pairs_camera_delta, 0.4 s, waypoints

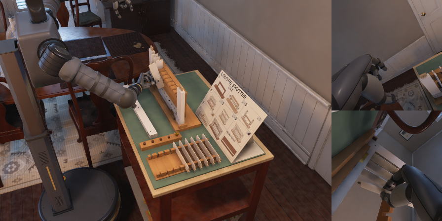R -58 -180 1881, 92 -22 32, -39 -60 70, 0, tips 16 38 123, 16 54 125, 6 45 63, -10 43 56, -22 42 51. L -230 -560 1816, 32 63 70, -84 54 -10, 43, tips 15 -7 124, 15 -86 125, 6 -43 74, -10 -40 66, -22 -39 59. Base. Camera 1191, -1 -78 -63

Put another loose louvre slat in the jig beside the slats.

R: position x=+5 y=+4 z=+6 rotation rx=-2.3 ry=-2.1 rz=+2.1 grip=+1 thumb thumb_x=+2 thumb_y=+12 thumb_z=-4 index index_x=+2 index_y=-13 index_z=-6 middle middle_x=+0 middle_y=+0 middle_z=+0 ring ring_x=+0 ring_y=+0 ring_z=-1 little little_x=+1 little_y=-1 little_z=+1 | L: position x=+1 y=+0 z=+0 rotation rx=+0.0 ry=-0.1 rz=+0.1 grip=+1 thumb thumb_x=+0 thumb_y=+0 thumb_z=+0 index index_x=+0 index_y=+0 index_z=+0 middle middle_x=+0 middle_y=+0 middle_z=+0 ring ring_x=+0 ring_y=+0 ring_z=+0 little little_x=+0 little_y=+0 little_z=+0
